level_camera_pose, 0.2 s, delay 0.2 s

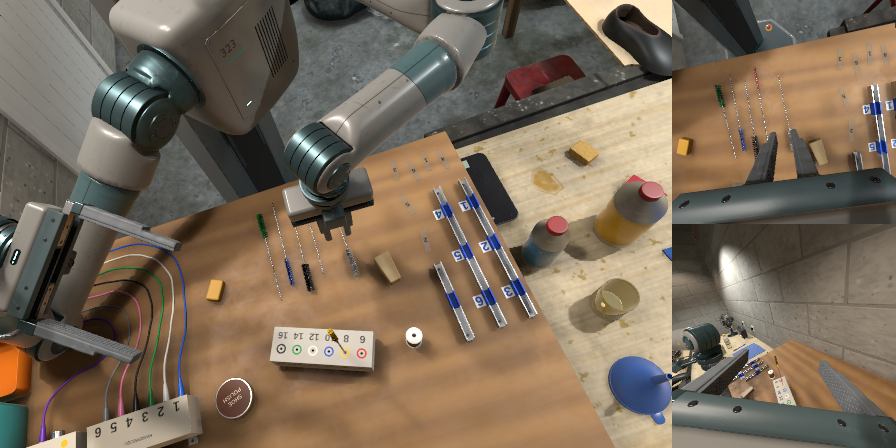R -298 472 159, 91 29 -30, -39 32 -86, 128. L -102 704 351, -5 99 10, 97 3 24, 25. Camera 800, -13 88 45, 99 15 0
R426618290591529470461532414128 L474676338495599510597503524025

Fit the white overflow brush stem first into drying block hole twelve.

R425618290591529470461532414128 L474686346490594532596500529025
